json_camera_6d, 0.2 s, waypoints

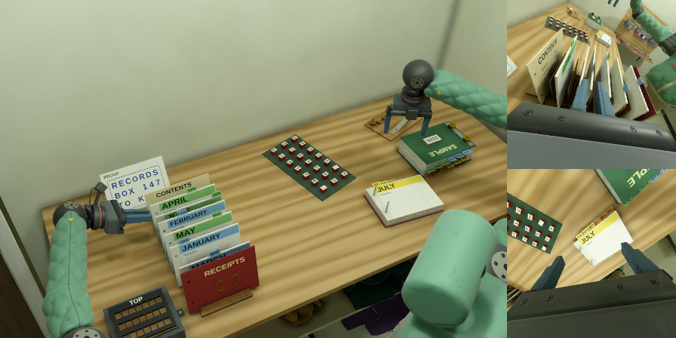R 473 -121 1740, 0 72 70, 100 6 -7, 102. L -305 132 1578, 88 1 47, 42 43 -80, 15. Base. Camera 1388, -1 -72 -70
{"right": {"position": [0.473, -0.121, 1.740], "rotation": [0.091, -0.694, 0.714, 0.996, 0.062, -0.066], "gripper": 0.102}, "left": {"position": [-0.305, 0.132, 1.578], "rotation": [0.208, -0.902, -0.379, 0.419, 0.433, -0.798], "gripper": 0.015}, "base": [0.000, 0.000, 0.000]}

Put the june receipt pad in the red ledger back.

{"right": {"position": [0.473, -0.122, 1.740], "rotation": [0.091, -0.694, 0.714, 0.996, 0.062, -0.066], "gripper": 0.102}, "left": {"position": [-0.324, 0.186, 1.622], "rotation": [0.220, -0.885, -0.410, 0.421, 0.465, -0.779], "gripper": 0.015}, "base": [0.000, 0.000, 0.001]}
